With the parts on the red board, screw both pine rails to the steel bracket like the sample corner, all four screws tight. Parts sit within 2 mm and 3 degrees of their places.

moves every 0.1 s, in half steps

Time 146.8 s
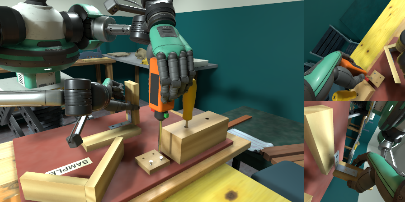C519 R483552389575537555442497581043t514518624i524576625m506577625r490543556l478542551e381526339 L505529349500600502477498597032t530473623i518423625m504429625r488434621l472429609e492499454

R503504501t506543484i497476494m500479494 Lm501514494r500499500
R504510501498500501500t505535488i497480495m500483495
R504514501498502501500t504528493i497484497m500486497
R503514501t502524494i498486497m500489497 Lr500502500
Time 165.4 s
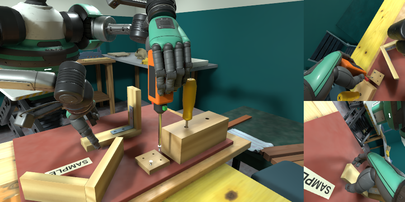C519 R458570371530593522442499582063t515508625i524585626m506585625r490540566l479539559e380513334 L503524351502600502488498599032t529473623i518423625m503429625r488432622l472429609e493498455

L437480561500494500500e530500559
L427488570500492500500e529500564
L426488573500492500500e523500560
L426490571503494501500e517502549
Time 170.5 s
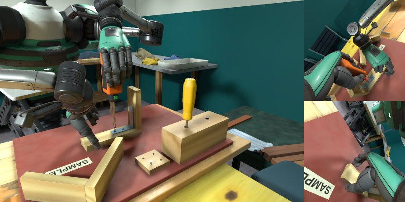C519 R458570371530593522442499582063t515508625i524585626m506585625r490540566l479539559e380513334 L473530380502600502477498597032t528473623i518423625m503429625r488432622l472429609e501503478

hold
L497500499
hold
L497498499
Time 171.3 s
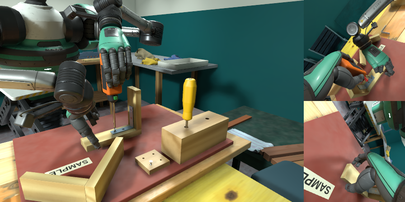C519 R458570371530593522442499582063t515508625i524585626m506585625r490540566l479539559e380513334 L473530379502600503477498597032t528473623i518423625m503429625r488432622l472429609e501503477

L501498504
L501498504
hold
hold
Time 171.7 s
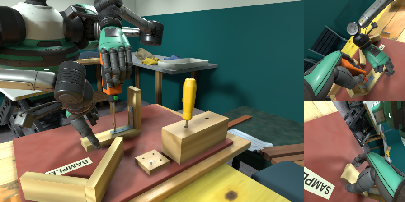C519 R458570371530593522442499582063t515508625i524585626m506585625r490540566l479539559e380513334 L473530380502600502477498597032t528473623i518423625m503429625r488432622l472429609e501503478

hold
L500498500
L499498498
hold
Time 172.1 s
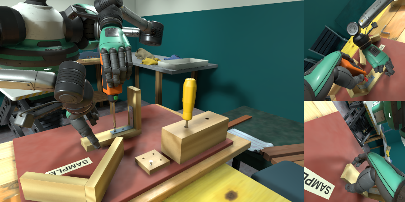C519 R458570371530593522442499582063t515508625i524585626m506585625r490540566l479539559e380513334 L473530380502600502477498597032t528473623i518423625m503429625r488432622l472429609e501503478

L499500496
hold
L498498501
Lt497460481i502524495
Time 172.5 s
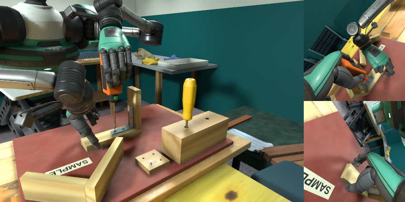C519 R458570371530593522442499582063t515508625i524585626m506585625r490540566l479539559e380513334 L473530379502600503477498597032t528473623i518423625m503429625r488432622l472429609e501503477

L499498503
L499498504
hold
hold
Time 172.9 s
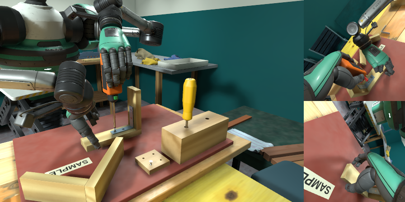C519 R458570371530593522442499582063t515508625i524585626m506585625r490540566l479539559e380513334 L473530380502600502477498597033t528473623i518423625m503429625r488432622l472429609e501503478

hold
hold
L497498499501500497500
L496498495503500497500
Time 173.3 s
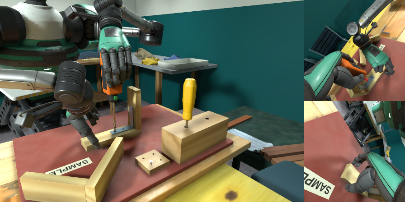C519 R458570371530593522442499582063t515508625i524585626m506585625r490540566l479539559e380513334 L473530380503600502477498597033t528473623i518423625m503429625r488432622l472429609e501503478

L492498490507500495500
L492500488509500495500
L491500486509500495500
L491500486509500495500
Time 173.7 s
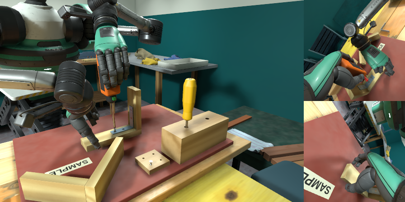C519 R458570371530593522442499582063t515508625i524585626m506585625r490540566l479539559e380513334 L471530378506599508477493597033t528473623i518423625m503429625r488432622l472429609e500501472

L492500488507500495500
L492500490505500496500
L494498496503500497500
L497498499
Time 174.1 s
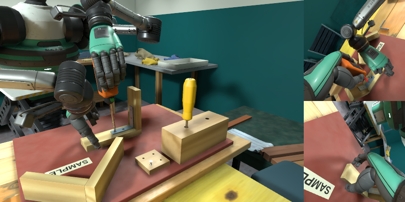C519 R458570371530593522442499582063t515508625i524585626m506585625r490540566l479539559e380513334 L470530376509599513477490597033t528473623i518423625m503429625r488432622l472429609e499499467

hold
hold
hold
L497498499
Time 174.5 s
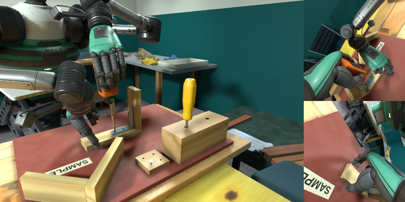C519 R458570371530593522442499582063t515508625i524585626m506585625r490540566l479539559e380513334 L470530376509599513477490597033t528473623i518423625m503429625r488432622l472429609e499499467

hold
L497498499
L497498499
hold
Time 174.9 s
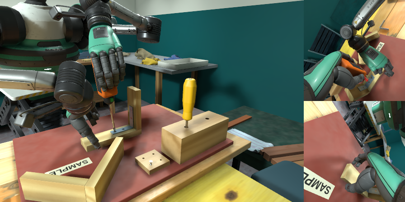C519 R458570371530593522442499582063t515508625i524585626m506585625r490540566l479539559e380513334 L469530375509599513477490597033t528473623i518423625m503429625r488432622l472429609e498499467

L497498499
Lt498460480
hold
L500498500
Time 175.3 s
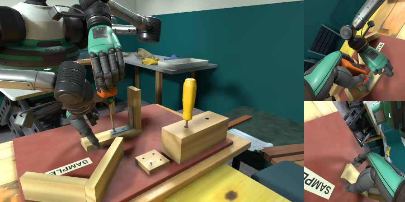C519 R458570371530593522442499582063t515508625i524585626m506585625r490540566l479539559e380513334 L469530375509599513477490597032t529473623i518423625m503429625r488432622l472429609e498499467

hold
hold
hold
L501498502
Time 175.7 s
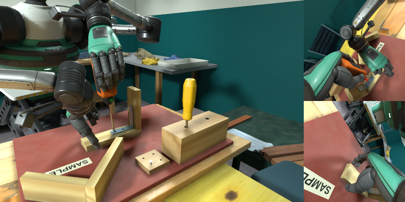C519 R458570371530593522442499582063t515508625i524585626m506585625r490540566l479539559e380513334 L469530375509599513477490597032t529473623i518423625m503429625r488432622l472429609e498499467

L502498506497500503500
L506498511495500504500
L507496514493500505500
L507496514491500505500
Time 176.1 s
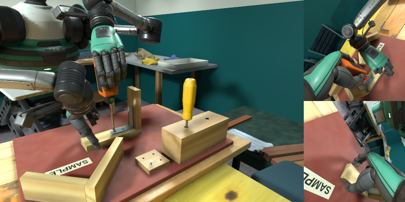C519 R458570371530593522442499582063t515508625i524585626m506585625r490540566l479539559e380513334 L470530377507599510477492597032t529473623i518423625m503429625r488432622l472429609e499500470

L510498516491500505500
L509498514492500507500
L507498513493500505500
L505498509495500504500
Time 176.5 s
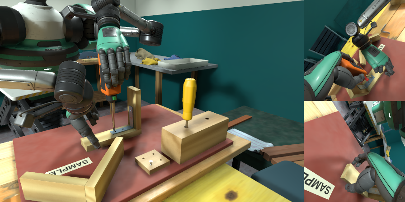C519 R458570371530593522442499582063t515508625i524585626m506585625r490540566l479539559e380513334 L472530379503600503477497597032t529473623i518423625m503429625r488432622l472429609e501503476

L502498506
hold
hold
hold
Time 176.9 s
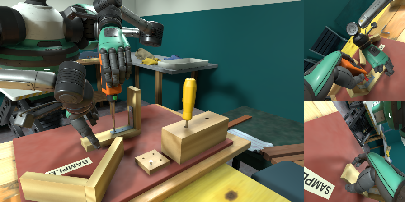C519 R458570371530593522442499582063t515508625i524585626m506585625r490540566l479539559e380513334 L472530380502600502477498597032t529473623i518423625m503429625r488432622l472429609e501503478

hold
L501500502
hold
L503500501t496461481m501516493
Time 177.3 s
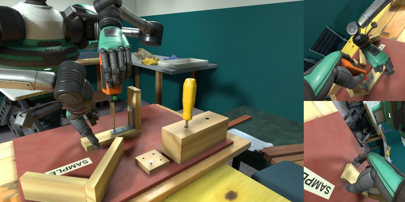C519 R458570371530593522442499582063t515508625i524585626m506585625r490540566l479539559e380513334 L472530380502600502477498597032t529473623i518423625m503429625r488432622l472429609e501503478

hold
R500500500
hold
hold
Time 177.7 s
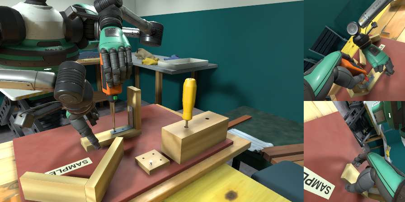C519 R458570371530593522442499582063t515508625i524585626m506585625r490540566l479539559e380513334 L473530380502600502477498597032t529473623i518423625m503429625r488432622l472429609e501503478

hold
hold
L501498502
L503496501
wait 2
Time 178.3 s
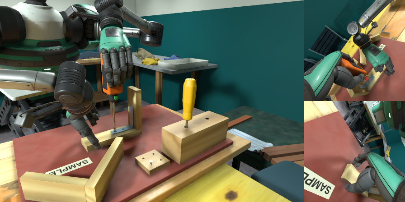C519 R458570371530593522442499582063t515508625i524585626m506585625r490540566l479539559e380513334 L473530380502600502477498597032t529473623i518423625m503429625r488432622l472429609e501503478

hold
hold
hold
hold
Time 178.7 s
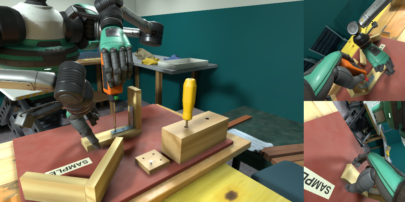C519 R458570371530593522442499582063t515508625i524585626m506585625r490540566l479539559e380513334 L473530380502600503477498597032t529473623i518423625m503429625r488432622l472429609e501503478

hold
L500498500
hold
hold
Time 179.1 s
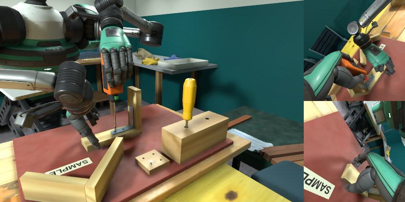C519 R458570371530593522442499582063t515508625i524585626m506585625r490540566l479539559e380513334 L473530380502600503477498597032t529473623i518423625m503429625r488432622l472429609e501503478

hold
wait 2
L498496501
hold
hold
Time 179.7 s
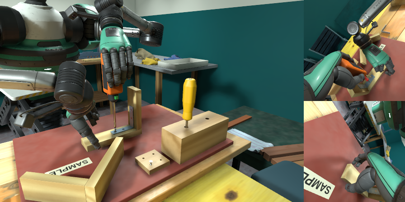C519 R458570371530593522442499582063t515508625i524585626m506585625r490540566l479539559e380513334 L473530380502600503477498597032t529473623i518423625m503429625r488432622l472429609e501503478

L498498501
hold
hold
hold
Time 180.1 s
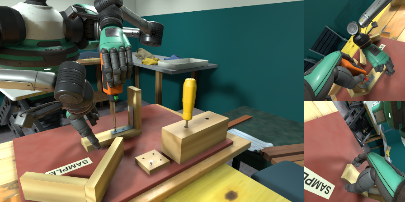C519 R458570371530593522442499582063t515508625i524585626m506585625r490540566l479539559e380513334 L473530380502600503477498597032t529473623i518423625m503429625r488432622l472429609e501503478

L500500500
hold
hold
hold
Lt495461481m502515494
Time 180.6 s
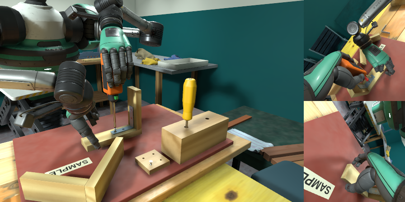C519 R458570371530593522442499582063t515508625i524585626m506585625r490540566l479539559e380513334 L473530380502600503477498597032t529473623i518423625m503429625r488432622l472429609e501503478

hold
hold
L498498501
hold
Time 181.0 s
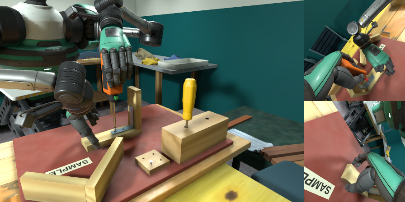C519 R458570371530593522442499582063t515508625i524585626m506585625r490540566l479539559e380513334 L473530380502600503477498597032t529473623i518423625m503429625r488432622l472429609e501503478

hold
hold
hold
hold
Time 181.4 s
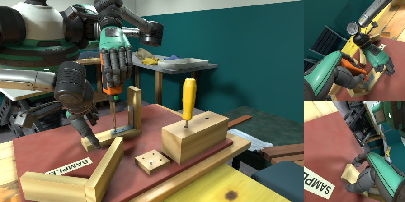C519 R458570371530593522442499582063t515508625i524585626m506585625r490540566l479539559e380513334 L473530380502600503477498597032t529473623i518423625m503429625r488432622l472429609e501503478

hold
hold
L500500500
hold
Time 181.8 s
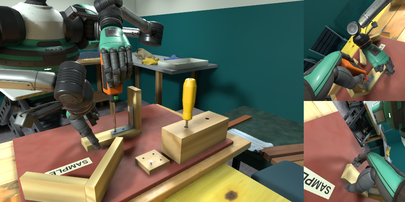C519 R458570371530593522442499582063t515508625i524585626m506585625r490540566l479539559e380513334 L473530380502600503477498597032t529473623i518423625m503429625r488432622l472429609e501503478

hold
hold
hold
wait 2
L497498499
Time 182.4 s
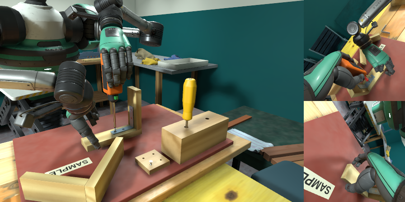C519 R458570371530593522442499582063t515508625i524585626m506585625r490540566l479539559e380513334 L473530380502600503477498597032t529473623i518423625m503429625r488432622l472429609e501503478

hold
hold
hold
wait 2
L498498505496500501500
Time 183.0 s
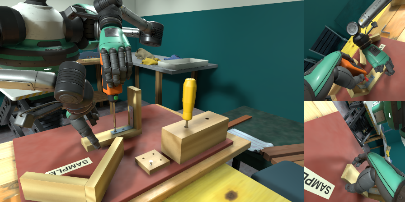C519 R458570371530593522442499582063t515508625i524585626m506585625r490540566l479539559e380513334 L473530380503600503477498597032t529473623i518423625m503429625r488432622l472429609e501503477

L497498510494500500500
L496498512493500498500
L494500513492500496500
L494500513493500498500
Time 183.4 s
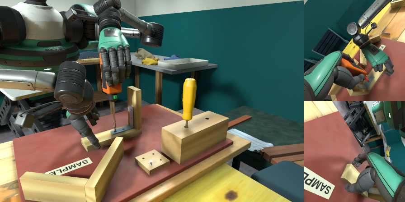C519 R458570371530593522442499582063t515508625i524585626m506585625r490540566l479539559e380513334 L472530382505600497477504597032t529473623i518423625m503429625r488432622l472429609e502504481

L496500512494500500500
L496500508496500499500e503496514
L498498505
L497498503
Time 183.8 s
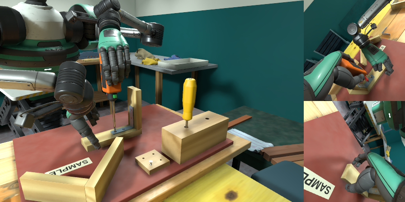C519 R458570371530593522442499582063t515508625i524585626m506585625r490540566l479539559e380513334 L472530383505600494477507597032t529473623i518423625m503429625r488432622l472429609e502504484

hold
hold
hold
L501500502
hold
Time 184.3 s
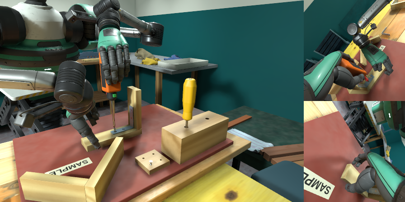C519 R458570371530593522442499582063t515508625i524585626m506585625r490540566l479539559e380513334 L471530384505600494477507597032t529473623i518423625m503429625r488432622l472429609e502504484

L501502502
hold
L501502502
hold
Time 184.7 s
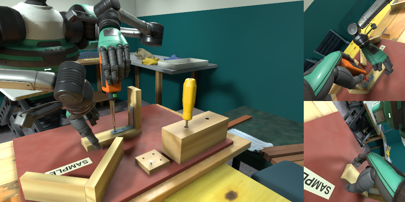C519 R458570371530593522442499582063t515508625i524585626m506585625r490540566l479539559e380513334 L472530384505600494477507597032t529473623i518423625m503429625r488432622l472429609e502504484

hold
hold
L500500500
hold
L499500498
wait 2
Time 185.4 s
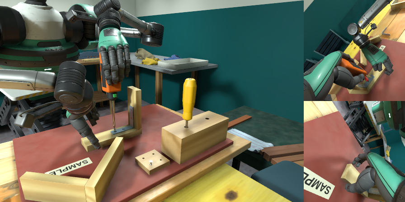C519 R458570371530593522442499582063t515508625i524585626m506585625r490540566l479539559e380513334 L472530384505600494477507597032t529473623i518423625m503429625r488432622l472429609e502504484

hold
L501500497
hold
hold
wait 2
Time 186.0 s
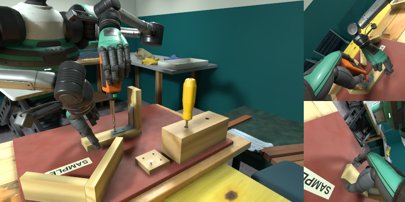C519 R458570371530593522442499582063t515508625i524585626m506585625r490540566l479539559e380513334 L472530383505600495477506597032t529473623i518423625m503429625r488432622l472429609e502504484

hold
hold
hold
hold
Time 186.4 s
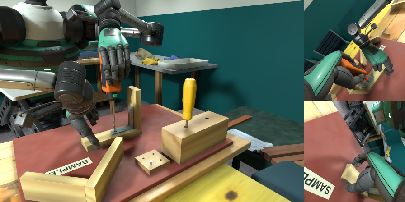C519 R458570371530593522442499582063t515508625i524585626m506585625r490540566l479539559e380513334 L472530383505600495477506597032t529473623i518423625m503429625r488432622l472429609e502504484

hold
hold
L500498500
hold
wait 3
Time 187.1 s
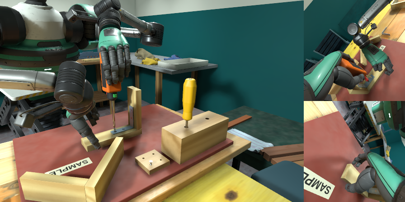C519 R458570371530593522442499582063t515508625i524585626m506585625r490540566l479539559e380513334 L472530383505600495477506597032t529473623i518423625m503429625r488432622l472429609e502504484

hold
hold
hold
L500498500
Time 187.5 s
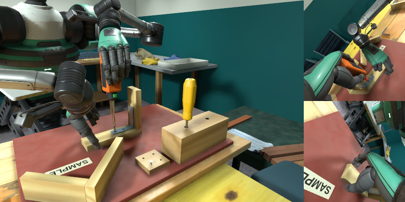C519 R458570371530593522442499582063t515508625i524585626m506585625r490540566l479539559e380513334 L472530383505600495477506597032t529473623i518423625m503429625r488432622l472429609e502504484

hold
L500498500497500499500
hold
L500498500
